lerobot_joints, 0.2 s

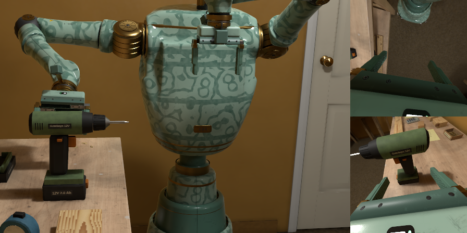R joints 67 103 -84 135 20 -38 90, 448 -428 149, 87 -2 -49, 1 -100 5, 110. L joints 132 12 -97 105 154 -99 120, 349 -10 282, 0 0 -100, 0 100 0, 110. Torso joints 336. Camera 1668 -319 499, -96 14 -25, 14 99 3
{"right_j1.pos": 67.1, "right_j2.pos": 102.7, "right_j3.pos": -83.8, "right_j4.pos": 134.6, "right_j5.pos": 19.6, "right_j6.pos": -38.4, "right_j7.pos": 89.9, "right_grip.pos": 100, "left_j1.pos": 132.0, "left_j2.pos": 11.9, "left_j3.pos": -96.7, "left_j4.pos": 105.4, "left_j5.pos": 154.0, "left_j6.pos": -99.4, "left_j7.pos": 119.8, "left_grip.pos": 100, "t1.pos": 336.1}

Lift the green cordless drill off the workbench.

{"right_j1.pos": 70.0, "right_j2.pos": 99.4, "right_j3.pos": -92.1, "right_j4.pos": 132.4, "right_j5.pos": 1.5, "right_j6.pos": -39.9, "right_j7.pos": 103.8, "right_grip.pos": 100, "left_j1.pos": 132.0, "left_j2.pos": 12.0, "left_j3.pos": -96.7, "left_j4.pos": 105.5, "left_j5.pos": 154.1, "left_j6.pos": -99.4, "left_j7.pos": 119.8, "left_grip.pos": 100, "t1.pos": 336.1}
